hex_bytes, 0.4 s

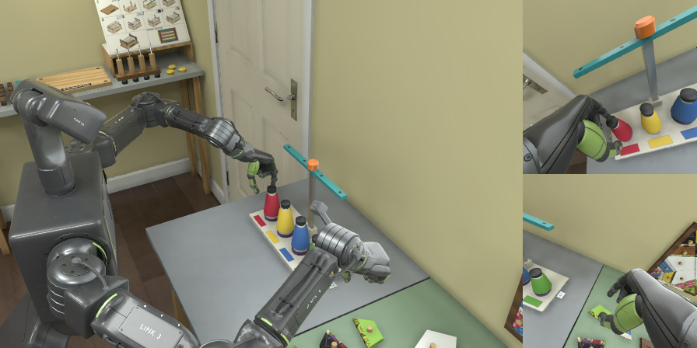R 183 783 792, -12 95 28, 91 0 41, 19, tips 15 23 124, 15 70 125, 6 44 74, -10 40 66, -22 39 59. L -16 835 1209, 11 99 -13, -80 1 -60, 27, tips 15 -19 125, 15 -77 127, 6 -44 74, -10 -40 66, -21 -39 60. Base. Camera 978, -2 55 84, 100 3 0

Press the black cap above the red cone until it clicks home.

803803801800800800CD88008008008008008008008008008008008008008008007F66D482A8038077F5B9C80080080080F8467F3800800800800800800800800800800800800
